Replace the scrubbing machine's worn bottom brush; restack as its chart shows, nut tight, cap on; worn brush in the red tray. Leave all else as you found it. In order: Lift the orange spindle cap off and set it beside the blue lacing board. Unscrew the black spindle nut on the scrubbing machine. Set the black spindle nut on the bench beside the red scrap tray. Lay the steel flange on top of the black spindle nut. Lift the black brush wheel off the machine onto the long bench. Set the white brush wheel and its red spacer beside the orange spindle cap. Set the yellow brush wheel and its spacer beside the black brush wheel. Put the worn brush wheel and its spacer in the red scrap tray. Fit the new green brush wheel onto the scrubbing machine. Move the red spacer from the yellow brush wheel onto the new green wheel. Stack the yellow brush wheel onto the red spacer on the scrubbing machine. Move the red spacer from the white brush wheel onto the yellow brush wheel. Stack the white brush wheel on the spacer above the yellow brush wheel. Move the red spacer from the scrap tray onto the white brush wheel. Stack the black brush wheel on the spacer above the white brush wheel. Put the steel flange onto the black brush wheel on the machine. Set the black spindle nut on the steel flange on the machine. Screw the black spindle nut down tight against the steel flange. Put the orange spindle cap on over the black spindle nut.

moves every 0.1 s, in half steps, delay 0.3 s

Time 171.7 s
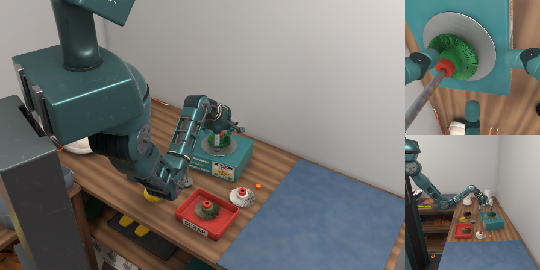C536 R511720544503594535411519459081t500450653i542524652m458524653e472697463

R428526439483486500500
R420536452483486500500t500499500
R417542462484486499500
R417544464484486499500
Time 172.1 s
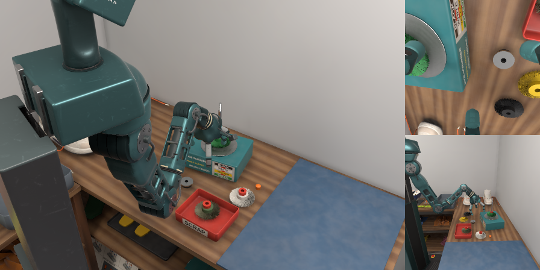C536 R501721527502597525415514449109t500437653i554531653m446531653e468703452

R415544466486486501500
R415542466486488501500
R415542466484488499500
R421548466487488499500
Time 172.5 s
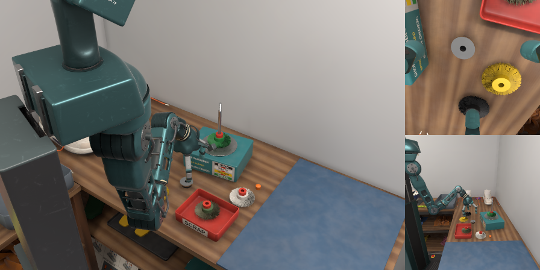C536 R483730518500599513421509439110t500437653i555532652m446531653e461707444

R432558471488490501500
R450560479491492502500
R473556490
R489540495498498501500
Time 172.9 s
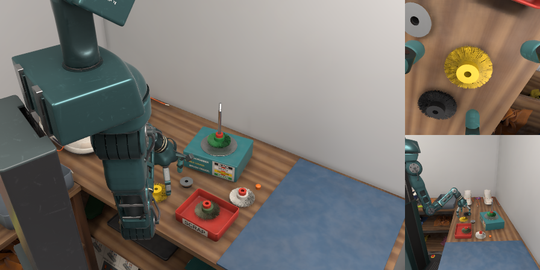C536 R465740511500600503427503432110t500437653i555532652m446531653e456708437

R499518498
hold
hold
hold
